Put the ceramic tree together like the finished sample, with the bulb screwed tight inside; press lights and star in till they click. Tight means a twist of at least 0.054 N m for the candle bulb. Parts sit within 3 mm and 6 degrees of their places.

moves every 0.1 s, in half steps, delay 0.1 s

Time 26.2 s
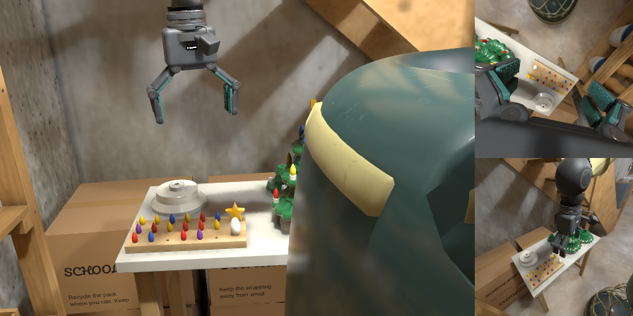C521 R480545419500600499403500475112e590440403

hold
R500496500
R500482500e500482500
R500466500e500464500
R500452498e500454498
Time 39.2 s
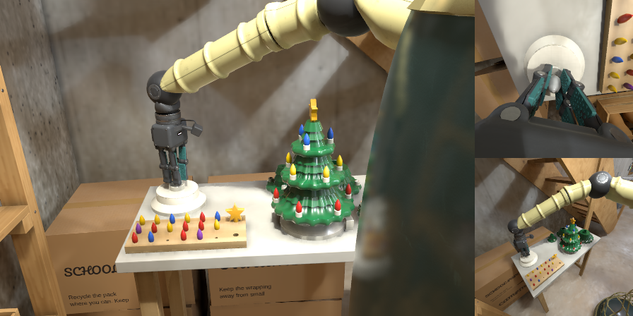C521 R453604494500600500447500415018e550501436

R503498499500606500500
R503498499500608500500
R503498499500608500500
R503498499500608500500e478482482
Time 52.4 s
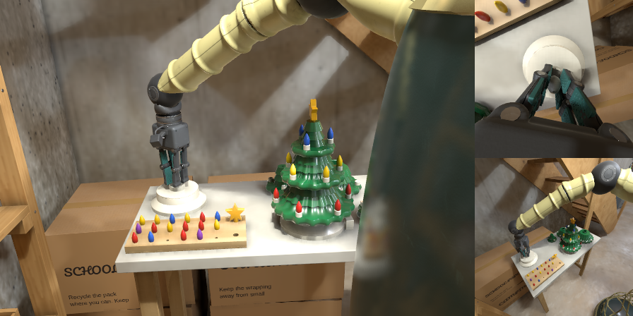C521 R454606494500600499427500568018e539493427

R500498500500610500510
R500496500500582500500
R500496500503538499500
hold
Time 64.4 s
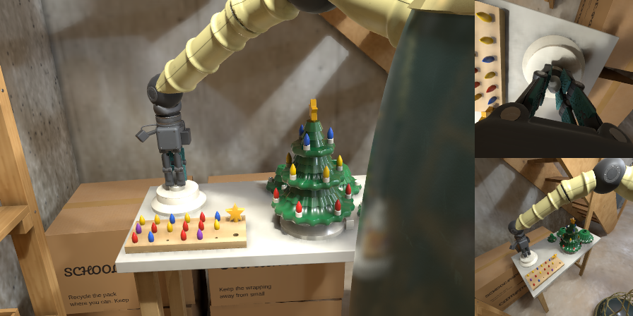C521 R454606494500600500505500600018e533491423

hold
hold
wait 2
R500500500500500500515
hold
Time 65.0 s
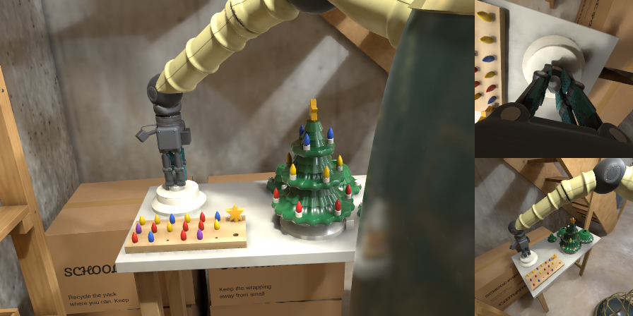C521 R454606494500600500504500600018e533491423

hold
hold
R501496498
R501486498
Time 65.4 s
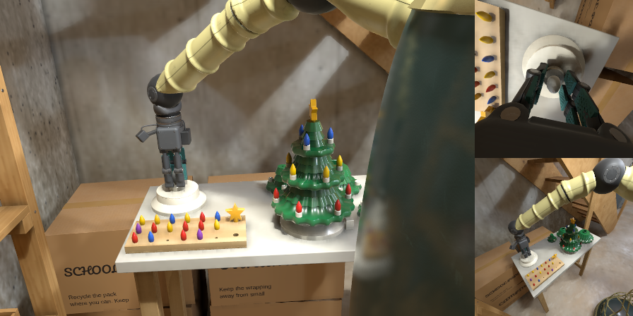C521 R454606494500600500504500600033e533491423

R501470498
R506440496
R514414490
R523390480e535414478
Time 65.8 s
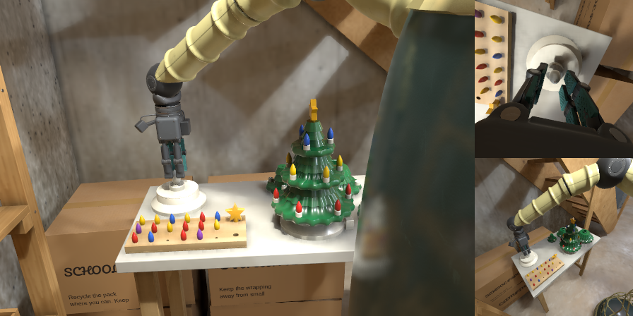C521 R454597493500600500504500600033e534486421

R531380475e544406474
R540374475500498500500e550402470
R547378473498496499500e555406467
R560384471498492499500e565408469
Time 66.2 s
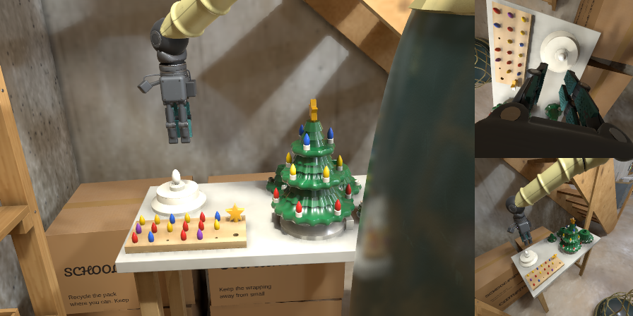C521 R462571488500600501502499600033e543466415

R571392470498490499500e574410467
R583402470498486499500e584416469
R592408469499482497500e592422469
R601418468499476497500
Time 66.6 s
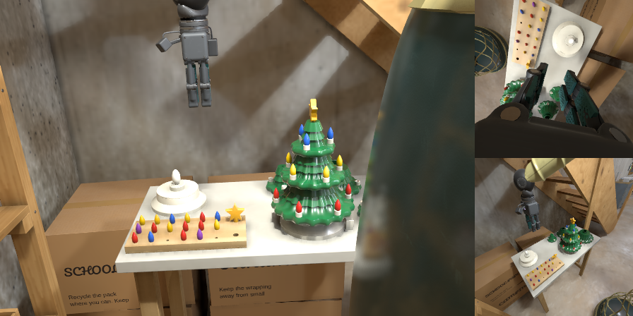C521 R478548482499600501493499600033e559446408

R605426467498472499500
R610436465498466499500
R614444459497456497500e626456476
R617458452497444497500e638468482
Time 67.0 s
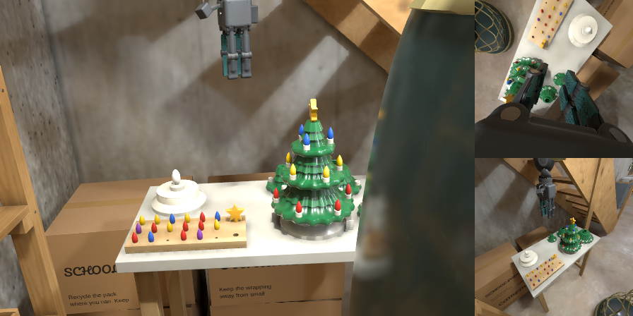C521 R501533474499600501470499596033e582431400

R617470450499436497500e644480484
R620486447499428497500e649494488
R622502447499426497500e650508492
R621524458499440497500e638518495
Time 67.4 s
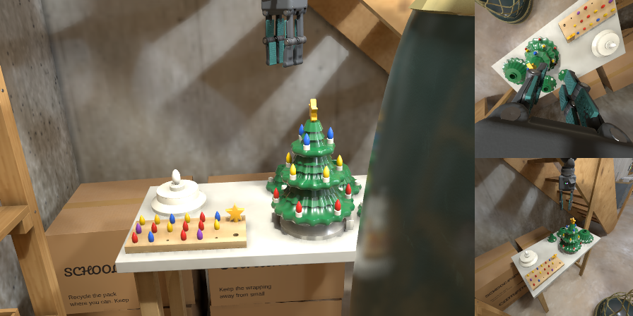C521 R526527463499600501429499570033e613426396

R620542468499456497500e624526494
R616558481496478499500e603528494
R612570492496496499500e586528494
R607578501499510497500e568526497
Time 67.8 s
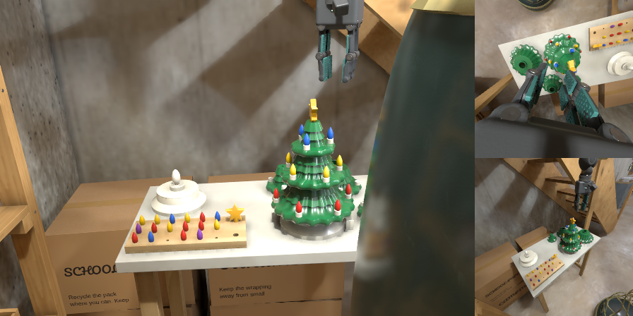C521 R552537457499600500413499549033e641430393

R603584506499520497536e555522499
R596588508501524498500e542520501
R591594511501526498500e534522507
R581602510501524498500e520524517
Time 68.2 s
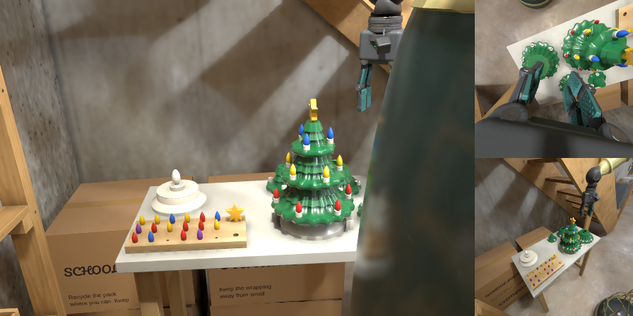C521 R574556458499600500421499561059e655436393

R569610508501520498500e508526528
R547616505501514498500e489528541
R527614502500508500500e472530552
R510594501e469526549
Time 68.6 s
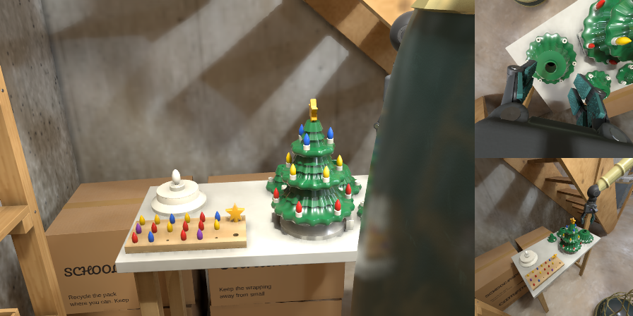C521 R587580460500600500429500571069e657442399

R503572499e472522539
R501540498e480514523
R498518499e488506511
R498506499e494502504
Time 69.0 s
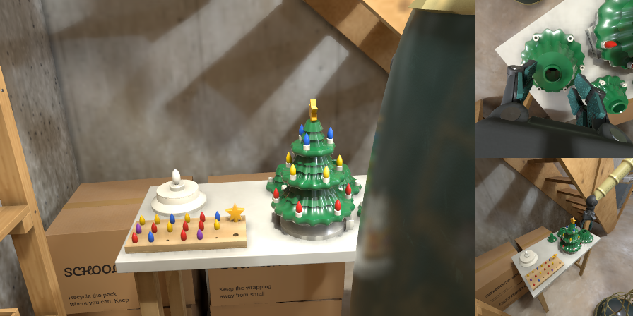C521 R588593460500600500430500571069e652447407

Re497500501
R500500500
hold
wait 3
R503512499501500498489
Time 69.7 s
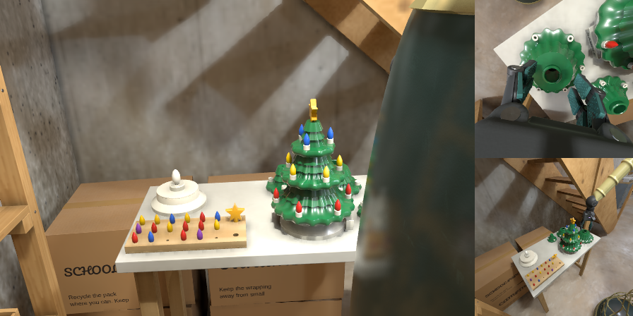C521 R588594460500600500430500571069e651447408

R506524500
R506534502e496518520
R502536501e497520522
R500526500e493512515
